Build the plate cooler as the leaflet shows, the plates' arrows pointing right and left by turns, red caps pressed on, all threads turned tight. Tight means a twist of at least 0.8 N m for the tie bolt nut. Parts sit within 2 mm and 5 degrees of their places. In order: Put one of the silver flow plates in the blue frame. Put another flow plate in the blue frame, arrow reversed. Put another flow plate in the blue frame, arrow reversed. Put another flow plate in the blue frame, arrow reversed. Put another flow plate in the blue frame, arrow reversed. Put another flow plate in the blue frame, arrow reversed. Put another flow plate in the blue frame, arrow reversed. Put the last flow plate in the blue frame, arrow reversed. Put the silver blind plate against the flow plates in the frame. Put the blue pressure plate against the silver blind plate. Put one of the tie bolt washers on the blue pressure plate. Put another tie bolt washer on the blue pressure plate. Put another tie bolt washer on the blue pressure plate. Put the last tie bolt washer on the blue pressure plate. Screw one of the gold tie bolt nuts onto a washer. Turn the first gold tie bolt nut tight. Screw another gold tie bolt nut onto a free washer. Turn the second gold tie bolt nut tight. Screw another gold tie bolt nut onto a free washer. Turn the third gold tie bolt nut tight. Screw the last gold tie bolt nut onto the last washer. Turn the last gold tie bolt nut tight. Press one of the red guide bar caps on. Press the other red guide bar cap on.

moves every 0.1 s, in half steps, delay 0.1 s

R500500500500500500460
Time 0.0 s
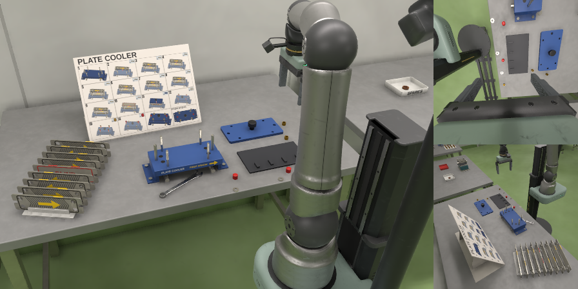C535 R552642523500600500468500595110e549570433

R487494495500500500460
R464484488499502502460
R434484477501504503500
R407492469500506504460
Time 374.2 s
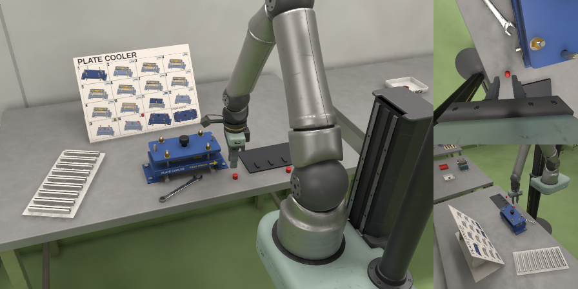C535 R512697509500600500488500599026e534559470

hold
R500500500500500500500
hold
hold
hold
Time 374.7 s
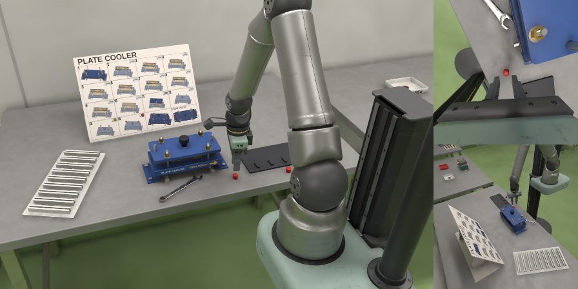C535 R514699510500600500490500599026e534561473

hold
R499498502
hold
R498500499
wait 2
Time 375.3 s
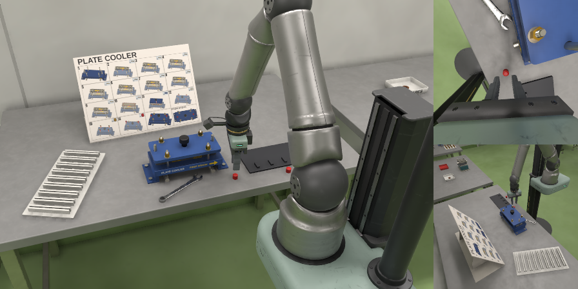C535 R513699510500600500490500599026e534561472

R502518501500500500504
R500538500
R499544502
R499540502
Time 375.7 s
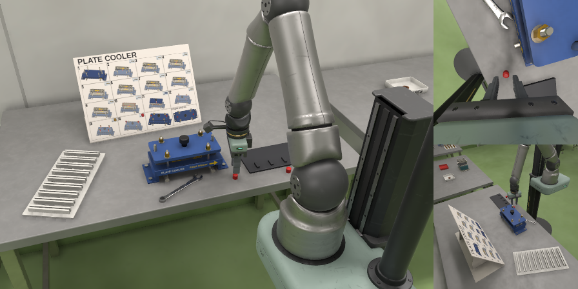C535 R513703510500600500490500599030e533563475

R500530500
R500520500
R500510500
R500504500
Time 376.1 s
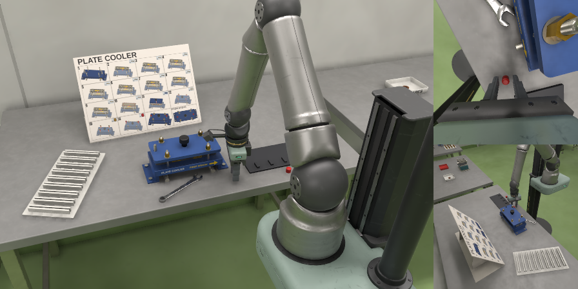C535 R513710510500600500490500599030e530568480

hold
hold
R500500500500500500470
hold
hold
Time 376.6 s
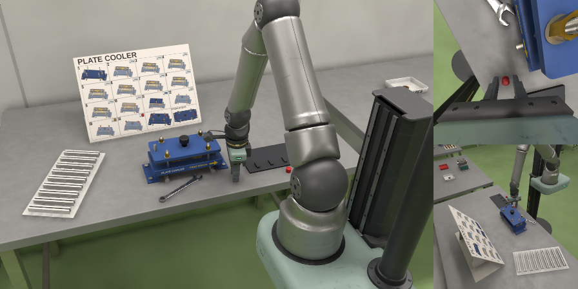C535 R513710510500600500490500599022e530568480

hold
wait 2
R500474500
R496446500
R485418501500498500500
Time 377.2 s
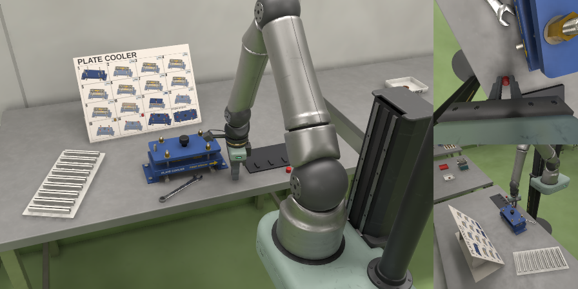C535 R513708511500600500490500599016e531567479

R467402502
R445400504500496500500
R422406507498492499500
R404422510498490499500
